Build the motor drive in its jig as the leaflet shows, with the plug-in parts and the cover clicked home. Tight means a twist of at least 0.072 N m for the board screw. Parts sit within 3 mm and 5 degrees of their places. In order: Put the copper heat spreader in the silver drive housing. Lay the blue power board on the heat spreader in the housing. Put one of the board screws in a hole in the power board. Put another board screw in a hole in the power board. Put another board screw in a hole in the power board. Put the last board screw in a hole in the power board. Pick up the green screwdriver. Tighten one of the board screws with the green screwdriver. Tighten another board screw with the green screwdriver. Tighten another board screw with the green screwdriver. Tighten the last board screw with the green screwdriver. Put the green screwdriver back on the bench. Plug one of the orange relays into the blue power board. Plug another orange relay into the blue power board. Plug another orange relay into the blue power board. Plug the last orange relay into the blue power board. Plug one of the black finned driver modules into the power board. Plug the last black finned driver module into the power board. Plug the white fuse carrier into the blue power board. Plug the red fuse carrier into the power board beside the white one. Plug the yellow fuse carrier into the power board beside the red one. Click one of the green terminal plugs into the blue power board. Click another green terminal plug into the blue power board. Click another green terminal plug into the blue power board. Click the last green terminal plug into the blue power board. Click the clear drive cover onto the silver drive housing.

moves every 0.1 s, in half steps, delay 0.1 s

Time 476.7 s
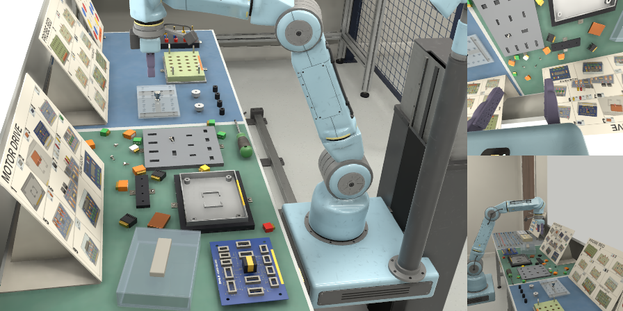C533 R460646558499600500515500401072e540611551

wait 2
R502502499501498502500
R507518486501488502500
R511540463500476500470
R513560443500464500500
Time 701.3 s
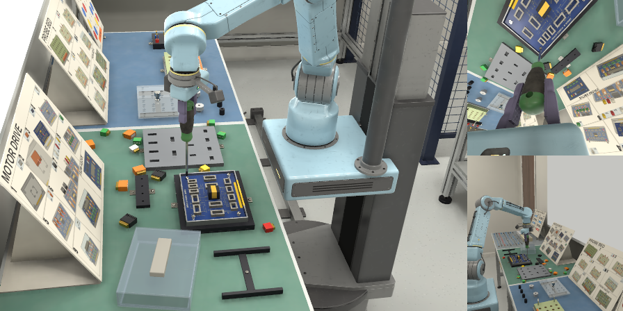C533 R478665540497600502456500410031e548592579

R514500503500398500500
R513498505500396500500
R510500509500394500500
R508500510500398500500e497492523
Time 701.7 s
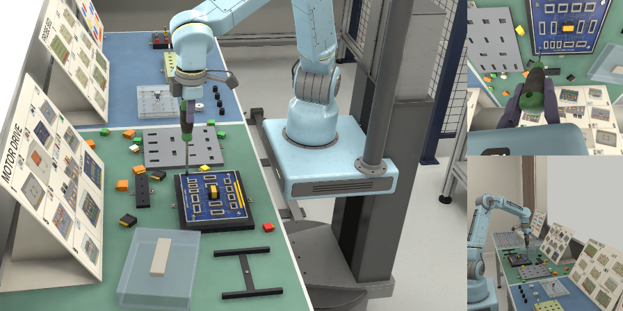C533 R482665541497600499543500410031e546589587

R509500511500398500500
R507498512500400500500
R501498513500420500500
R501500508500440500500
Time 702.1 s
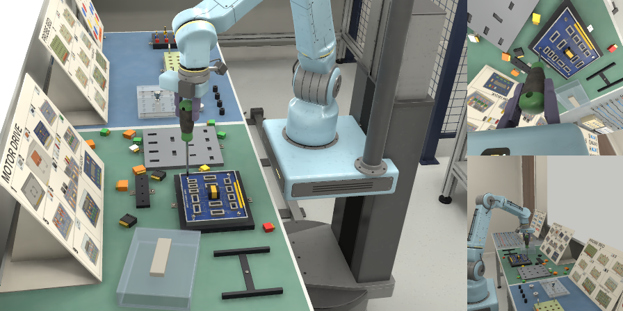C533 R483665543498600497594501465031e544587592

R502500504500466500500
hold
R500500500500498500500
hold
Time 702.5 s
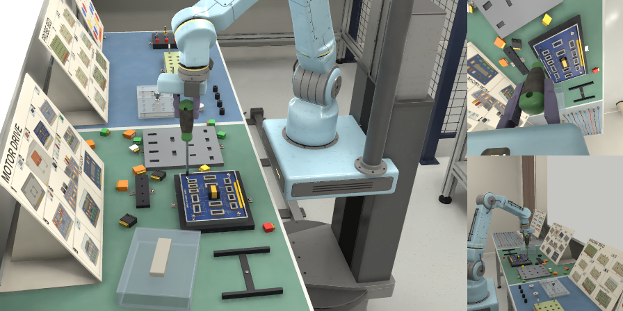C533 R484665544499600497600501493031e543587594

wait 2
R500500500
R500504500
R500508500
R500508500
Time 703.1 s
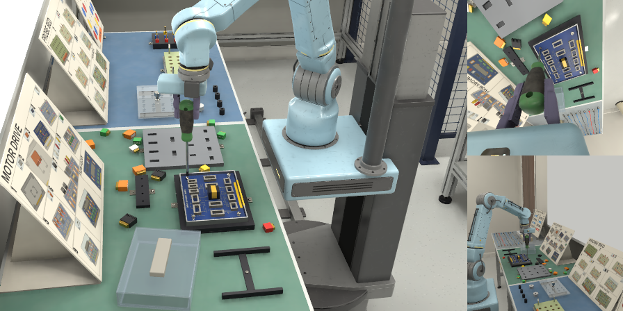C533 R484666544499600497600501493031e543587594

R499508498501506502500
R500506494500542500500
R498504490500580500500
R496504486500600500500e512508471
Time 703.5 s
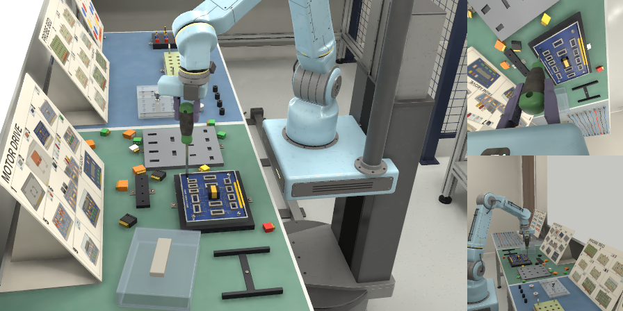C533 R484667544498600497599501487031e543587593

R495504487500606500500e512510467
R491504489500606500500e510512468
R488504492500608500500e508512466
R486506493500608500500e507514465
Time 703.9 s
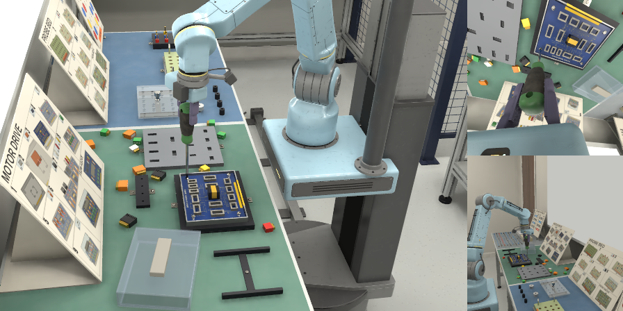C533 R483667541497600499565501424031e546589587

R485506495500608500500e507516465
R486506497500606500500e507518465
R486506502500604500500e509518464
R487506505500608500500
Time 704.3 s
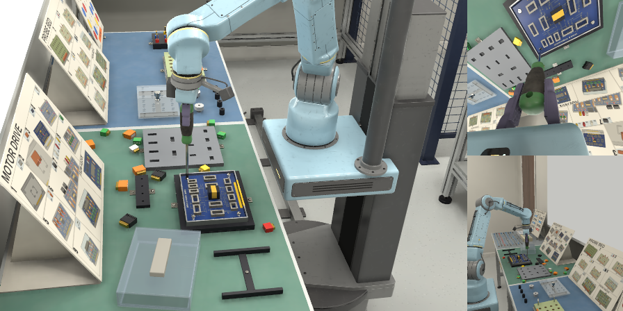C533 R479667540497600501480501402031e548592580

R488506507500606500500
R490506508500606500500
R491506510500606500500
R494506511500608500500e515526459
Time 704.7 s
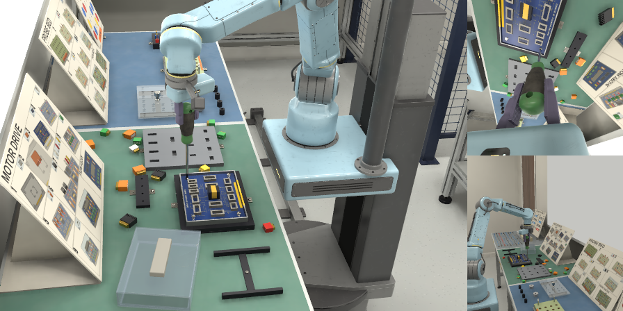C533 R477667541499600502416500446031e550596573

R496506512500608500500e517528456
R499506513502606499500e517528458
R502506514500606500500e517528458
R505506513500606500500e521532457
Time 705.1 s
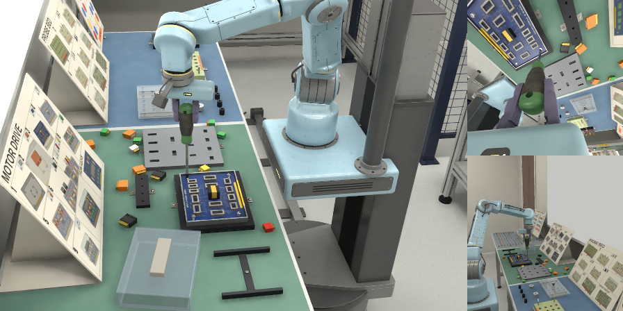C533 R476667544501600502403501524031e553601564

R509506511503608501500
R510506509502606499500
R512506508500606500500
R513506505500606500500
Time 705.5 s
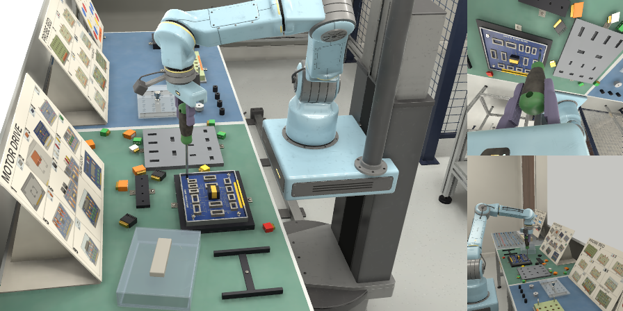C533 R477667547503600500450501586031e557608555

R514506503503604501500
R511506500503568501500
hold
R500506500500504500500
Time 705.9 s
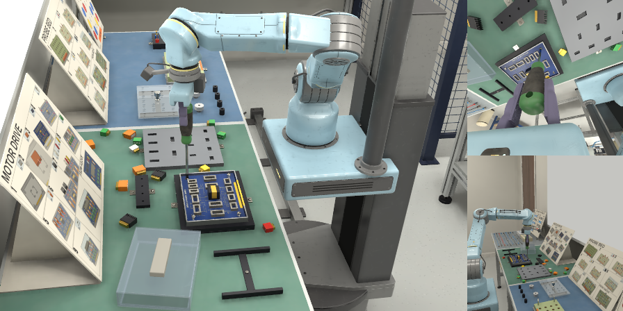C533 R480667547502600498514501599031e561618546

hold
R500504500
R500496500500494500500
R497488499500486500500
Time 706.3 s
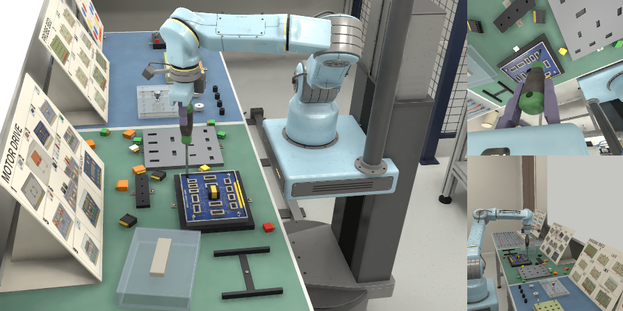C533 R480667548502600498516501599031e561618546

R496488500500474500500
R494494500500458500500
R492498497500432500500
R490500496500408500500
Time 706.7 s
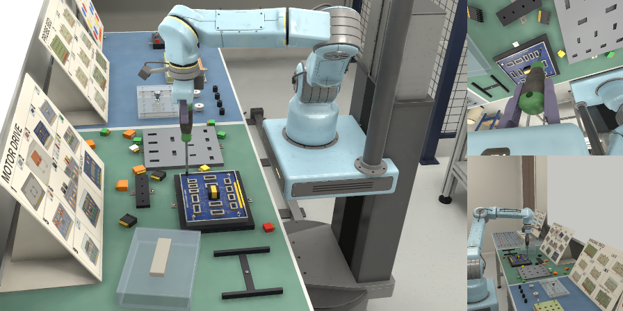C533 R479665547503600499496501600031e560614550

R489500494500398500500
R490498491500396500500
R493498488498396501500
R495498487498396501500
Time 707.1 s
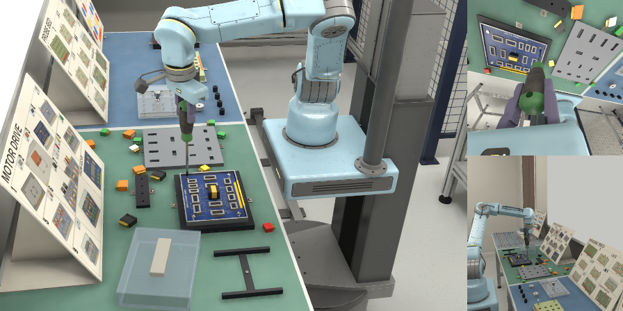C533 R477665546502600502430500571031e556605559

R496498486500396500500
R499500487502398499500
R501500487500396500500
R505498487499394498500
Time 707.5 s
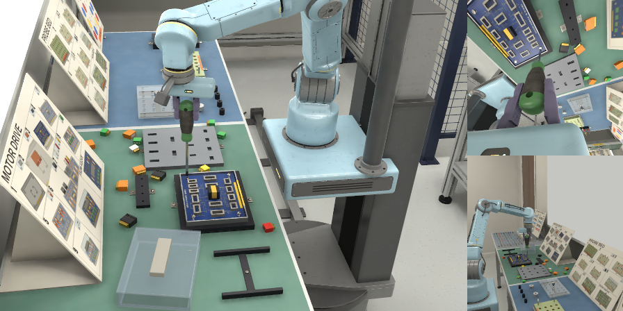C533 R476665543500600503400500500031e552598568

R508498488500398500500e490484528
R509500490500396500500e492486527
R512500493500396500500e491484530
R511498495500398500500
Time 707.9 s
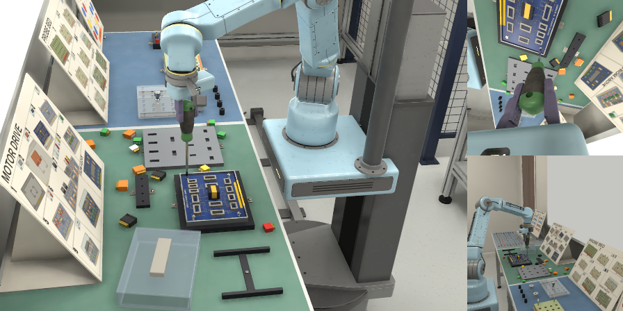C533 R478665541498600502431500428031e549594575

R514500496500396500500
R515500500500394500500
R514498503500396500500
R513498505500396500500
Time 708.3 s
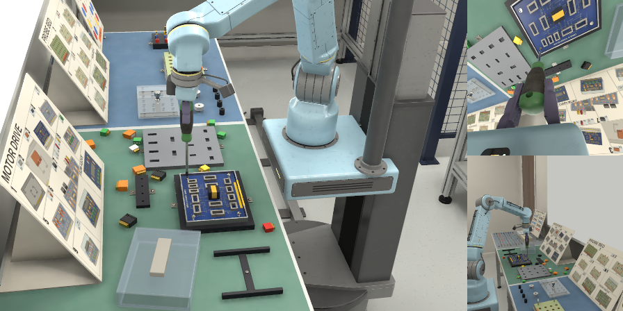C533 R480665540497600500502500400031e547591583

R509500507500396500500
R510500509500396500500
R509500511500398500500e497492523
R505500513500400500500e498494520
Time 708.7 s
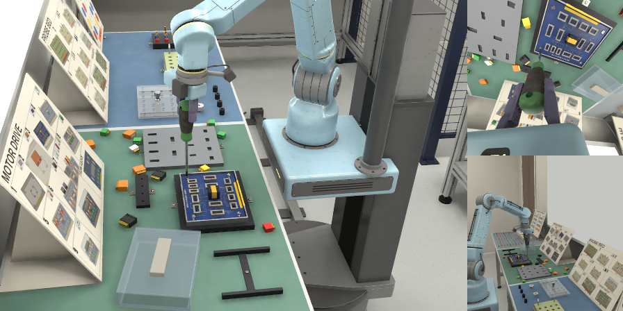C533 R483665541497600498573501431031e545588590

R502498510500416500500
R501500508500436500500
R502500506498464501500
hold
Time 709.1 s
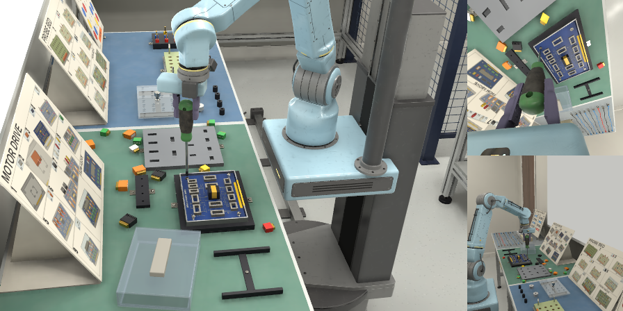C533 R483665544499600497599501487031e544587593

R500502500
R499506498
R500510500
R500510500500502500500
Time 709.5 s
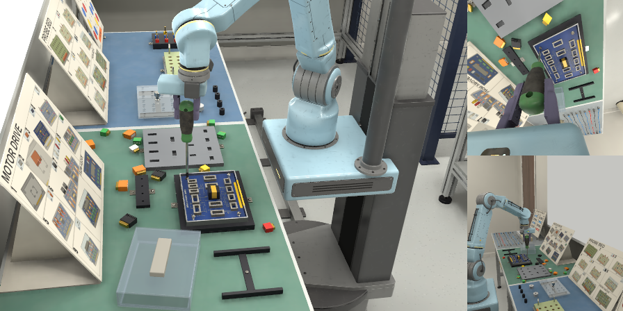C533 R484666544499600497600501493031e543587594

R500508496500532500500
R498504490500570500500
R496504486500592500500
R495506487500596500500
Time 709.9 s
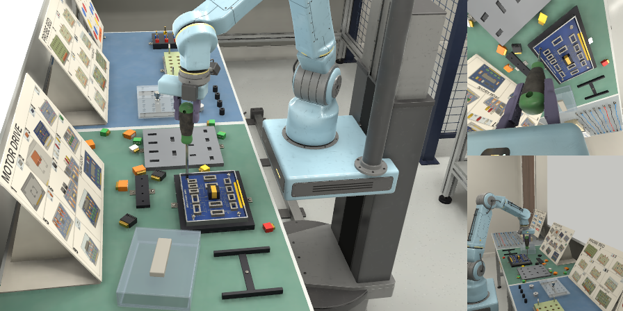C533 R483667543498600497595501468031e544587592

R492506490500596500500e510510468
R490506491500598500500
R490506491500598500500
R487506495500598500500
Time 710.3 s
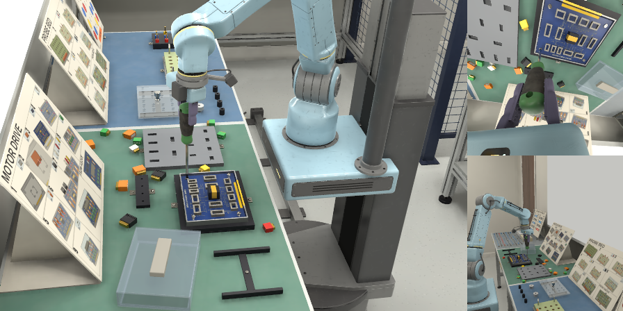C533 R482667541497600499550501414031e546589586

R486506497500596500500
R487506499500598500500
R487506501500598500500e511518465
R488506503500594500500e511518463
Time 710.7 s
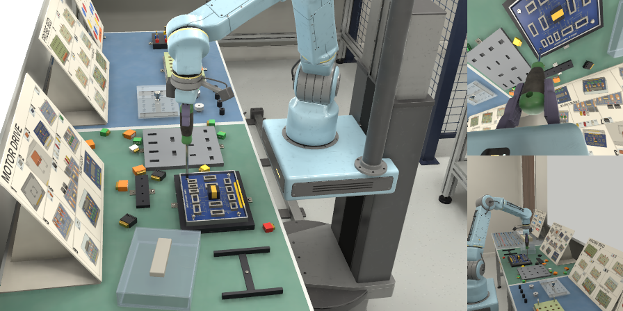C533 R479667540497600501480500402031e547592580

R493506503500564500500
R496506502500530500500
hold
hold
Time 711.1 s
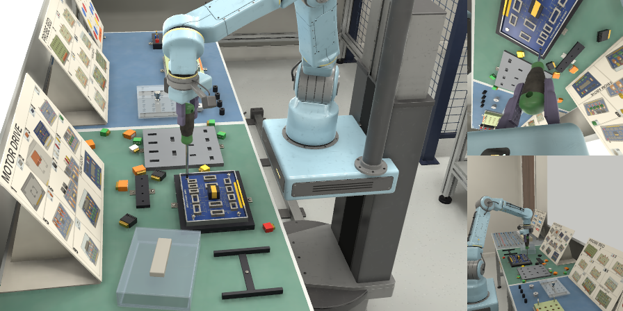C533 R478667540498600502439500421031e548594575

R500504500500494500500
R502500499500486500500
R502488499500484500500
R503476501498480501500
